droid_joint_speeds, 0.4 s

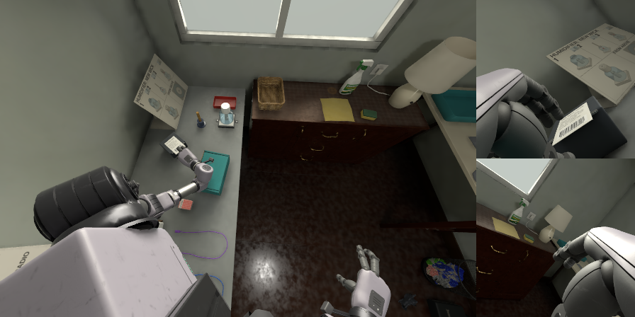R joints -23 16 141 15 -53 2, 410 -266 348, 43 10 -90, 88 18 44, 96, tips 15 -12 123, 26 105 124, 5 107 126, -11 40 66, -27 37 60. L joints -15 13 63 -64 -84 131, 213 563 98, -11 66 -74, 13 -73 -67, 40, tips 15 -19 124, 23 -75 125, 5 -74 125, -11 -40 66, -27 -37 60. Torso joints 679. Base. Camera 198 46 949, 26 31 -91, 77 -64 0

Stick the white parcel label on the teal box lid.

[0.00, -0.01, 0.00, 0.00, 0.00, 0.00, 0.00, 0.000, 0.000, 0.000, 0.000, 0.000, 0.000, 0.000, 0.000, 0.000, 0.000, 0.000, 0.000, 0.000, 0.000, 0.000, 0.07, 0.08, -0.26, 0.04, 0.13, 0.14, 0.59, 0.000, 0.000, 0.000, 0.000, 0.000, 0.000, 0.000, 0.000, 0.000, 0.000, 0.000, 0.000, 0.000, 0.000, 0.000, 0.000, 0.000, 0.000, 0.000]
